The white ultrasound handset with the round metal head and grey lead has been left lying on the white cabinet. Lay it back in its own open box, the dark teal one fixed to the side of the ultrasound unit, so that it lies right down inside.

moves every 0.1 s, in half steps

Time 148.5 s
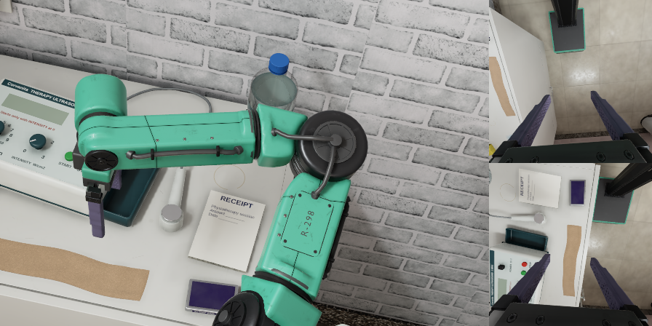C552 R475761424500600500482500402080e548701411 L440736323500600500482500402080e456691251

R503498497 L501498496
R509502506500508500500
R516510519500518500464
R526520534500534500500
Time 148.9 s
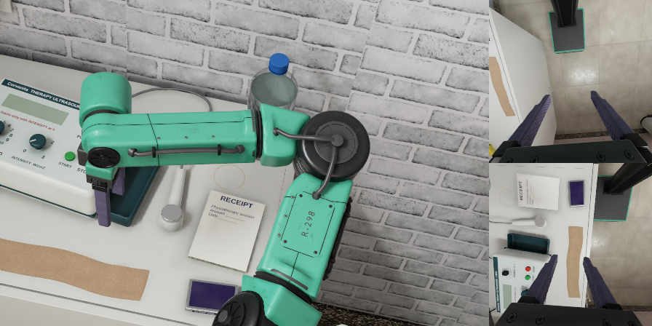C552 R477763427500600500473500404044e549701410 L440736323500600500482500402080e456691251

R535526548502548501500
R540530552502558501500
R538530551500562500500
R537530549500562500500
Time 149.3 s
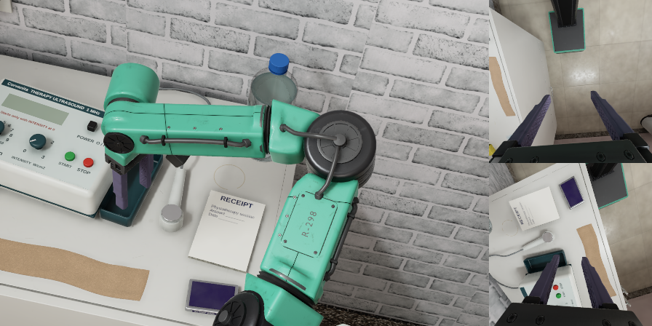C552 R485770438500600499435499424044e552698408 L441736323500600500482500402080e456691251

R535530548502562501500
R534530545502562501500
R534532544501562498500
R534534545501562498500
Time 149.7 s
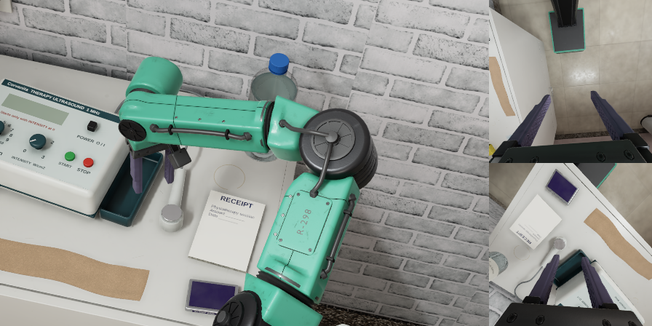C552 R492777449500600499407500462044e551697408 L440736323500600500482500402080e456691251

R534538545502562501500
R534544545502562501500
R534548545502558501500
R527546536502542501500
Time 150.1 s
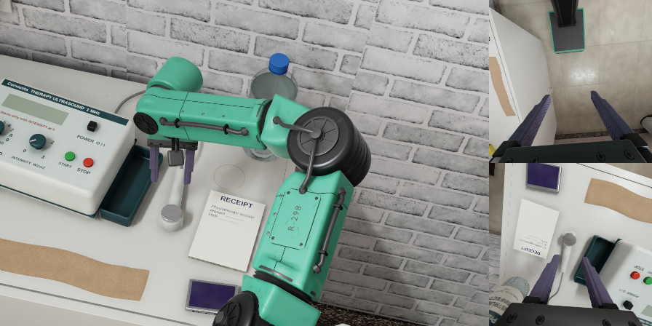C552 R499788459500600500400500505044e549700410 L440736323500600500482500402080e456691251

R519536523502522501500
R509522510501508498500
hold
R501498498502500501500
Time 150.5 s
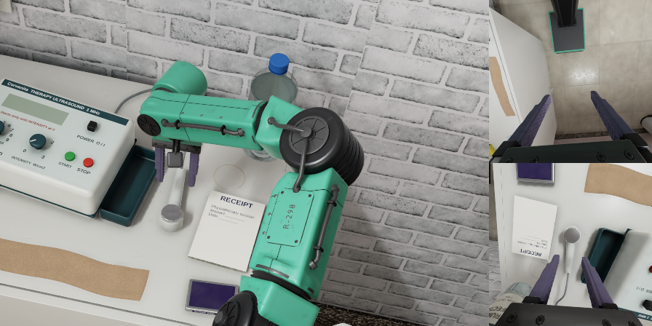C552 R500792462501600500401501512044e547702411 L440736323500600500482500402080e456691251

hold
R503498497
hold
hold
hold
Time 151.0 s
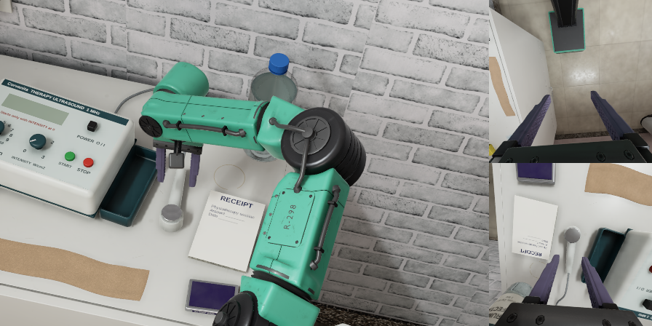C552 R500792462500600500401500512044e547702411 L440736323500600500482500402080e456691251

hold
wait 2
R501496496
R502494494
hold
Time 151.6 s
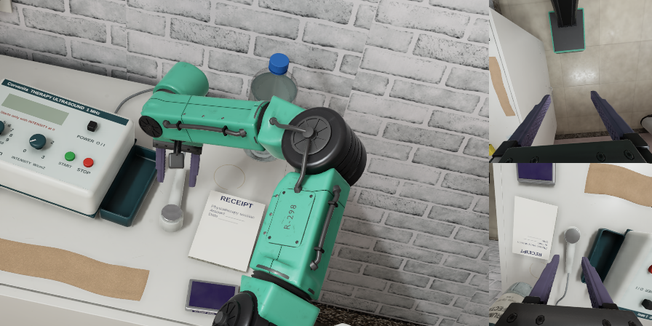C552 R500792461500600500401500512044e548701411 L440736323500600500482500402080e456691251

hold
hold
R501512498
R501526498
R503538497
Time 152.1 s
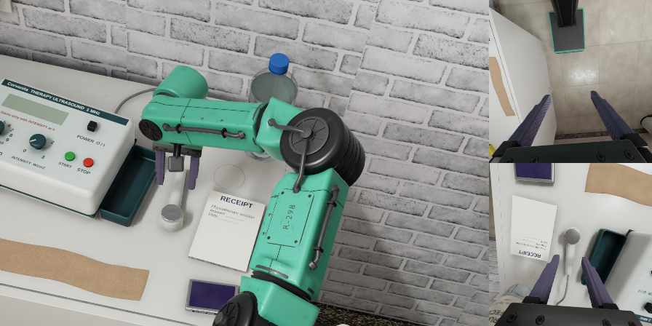C552 R500794461500600500401500512044e547702412 L440736323500600500482500402080e456691251

R503546497
R501546496
R501542496
R501532496
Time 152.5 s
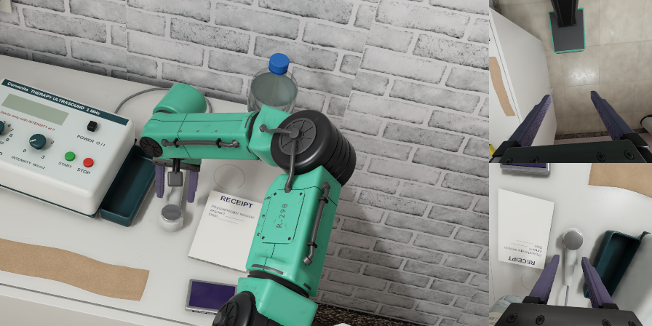C552 R500804461500600500401500512044e545706414 L440736323500600500482500402080e456691251

R503524499
R503512499
hold
hold
R501498496500500500460
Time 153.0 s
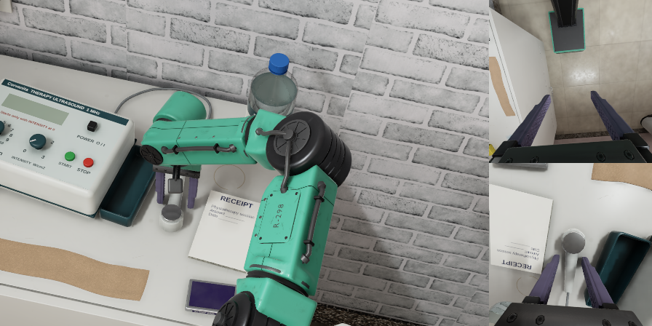C552 R501808461500600500401500512044e544708414 L440736323500600500482500402080e456691251

R501498498500500500460
R501498498500500500460
R501498498500500500467
hold
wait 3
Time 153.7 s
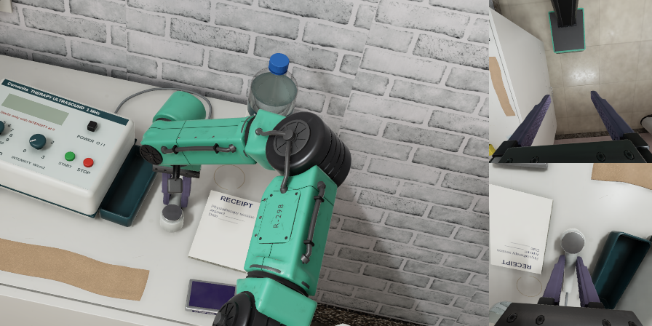C552 R501808461500600500401500512021e544708414 L440736323500600500482500402080e456691251

R501482496
R501464498
R498444499500506500500
R489436500500512500500
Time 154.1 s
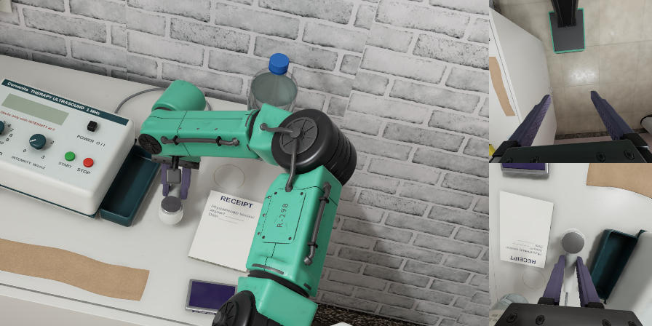C552 R500800461500600500401500515021e545705413 L440736323500600500482500402080e456691251

R463446507500518500500
R437466514500522500500
R426490518500522500500 L500500500
R428504519502518501500
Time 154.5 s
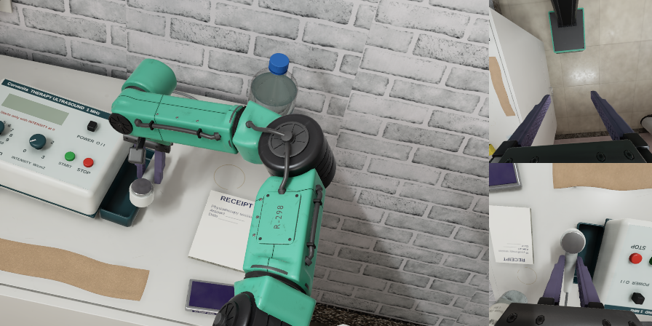C552 R487795465501600499404501530021e540711416 L440736323500600500482500402080e456691251

R446510511501510503500
R468508505501504503500 L504498495
R487502501
hold
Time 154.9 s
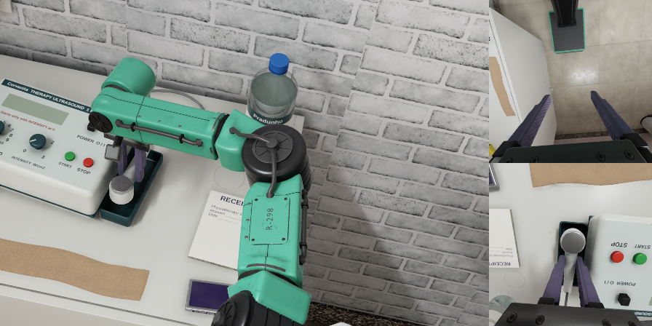C552 R480797466500600500406500533021e535720418 L440736323500600500482500402080e456691251

R501496496
hold
hold
R501506498
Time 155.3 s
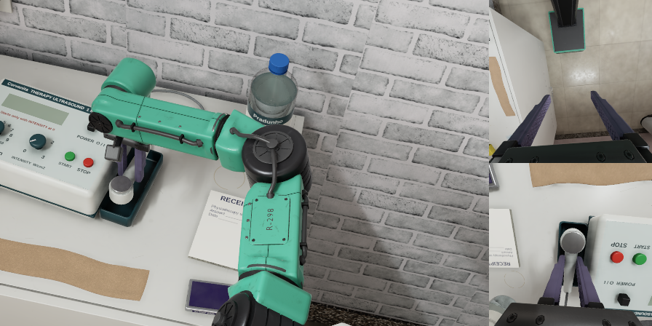C552 R480797466500600500405500533021e535720418 L440736323500600500482500402080e456691251

R501516498
R501522496
R501524496
R501524496
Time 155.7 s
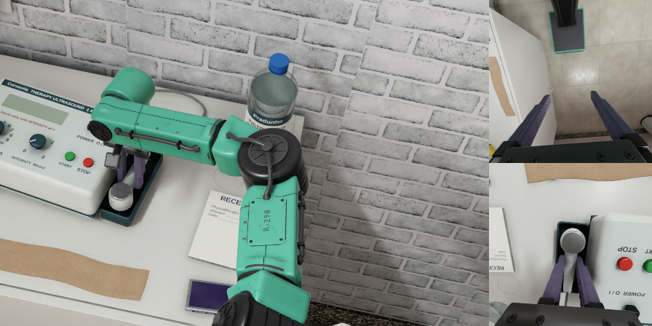C552 R480803466500600500405500533021e534722418 L440736323500600500482500402080e456691251

R501524498
R503520499
R501516496
R501506496
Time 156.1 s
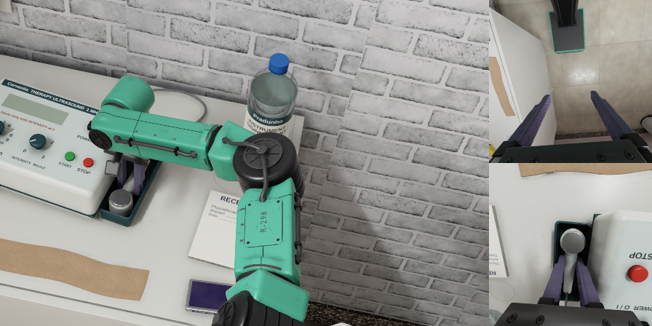C552 R480807466500600500405500532021e533725418 L440736323500600500482500402080e456691251

hold
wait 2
R503500499500500500510
R503500499500500500505
hold
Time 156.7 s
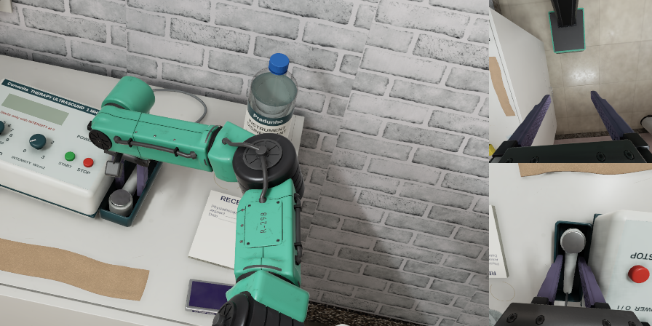C552 R480807466500600500405500533031e533725418 L440736323500600500482500402080e456691251

hold
R501496496
hold
R501488496
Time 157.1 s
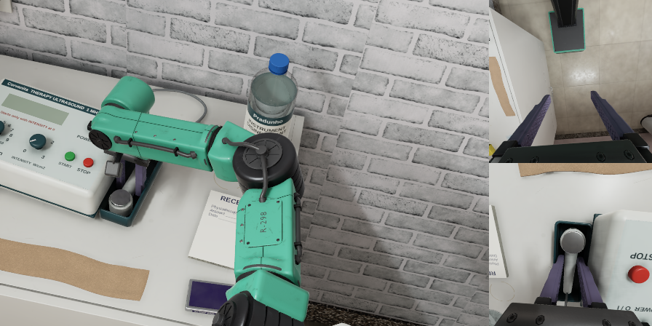C552 R480807466500600500405500532026e533725418 L440736323500600500482500402080e456691251

R501474498
R503458499
R503446497
R504438495
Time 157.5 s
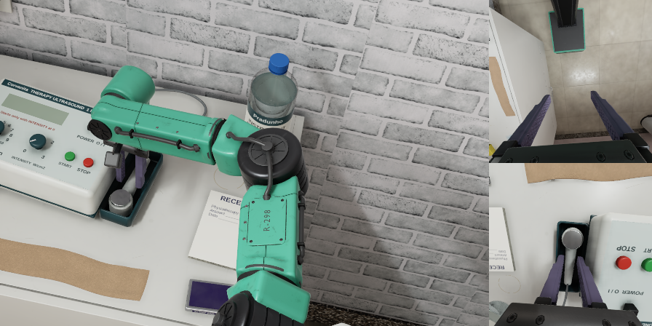C552 R480800466500600500405500533026e534721418 L440736323500600500482500402080e456691251

R506434496
R509428495
R514424492
R516422491500500500540
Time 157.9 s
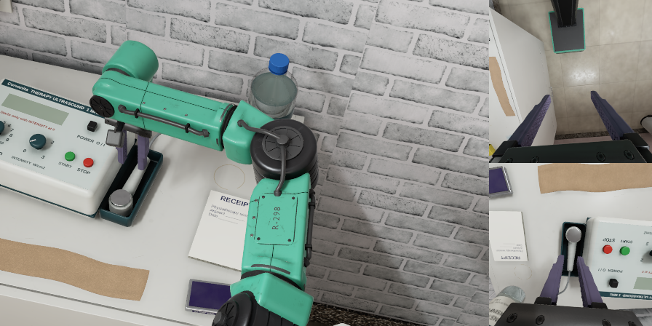C552 R481785466500600500405500533026e538715417 L440736323500600500482500402080e456691251

R521424491500500500540
R518434492500500500540
R514450492500498500540
R509472495498500499515
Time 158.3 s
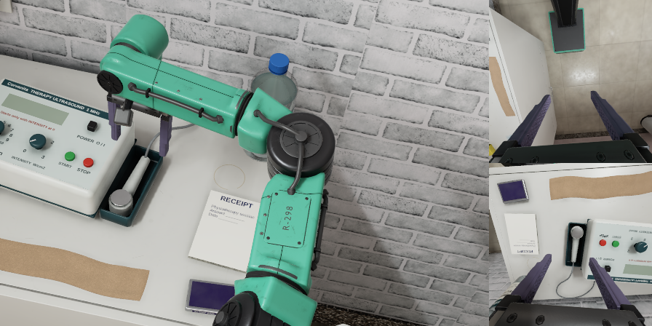C552 R484771464500600500405499532077e541709415 L441736323500600500482500402080e456691251

R505488498
hold
hold
hold
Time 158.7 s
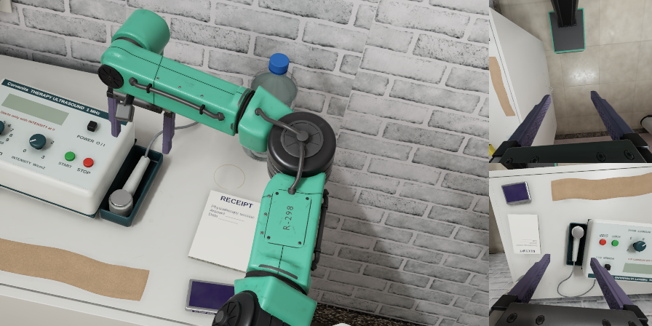C552 R485770465500600500405500533080e541709415 L440736323500600500482500402080e456691251

hold
hold
hold
hold
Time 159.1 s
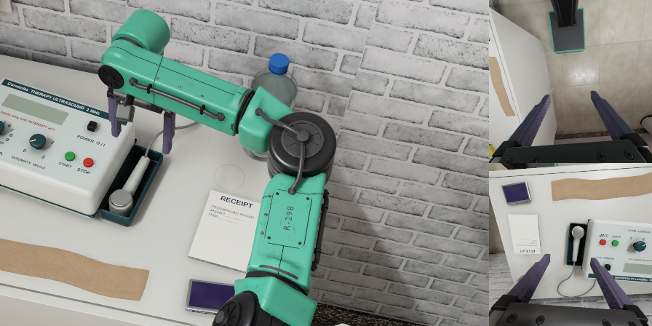C552 R485770465500600500405500533080e541709415 L440736323500600500482500402080e456691251

hold
hold
